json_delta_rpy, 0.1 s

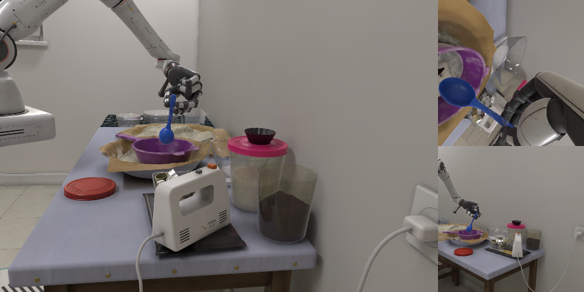R 485 -291 215, -86 -42 -28, 49 -83 -26, 10, tips 21 48 177, 33 79 178, 9 81 178, -14 61 80, -31 59 73. Camera -296 -1159 395, 73 63 -26, 66 -75 5

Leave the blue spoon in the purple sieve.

{"arm": {"position": {"x": -8.3, "y": 5.2, "z": -7.6}, "rotation": {"roll": -0.7, "pitch": -4.7, "yaw": -5.6}, "grip": 0.00}}
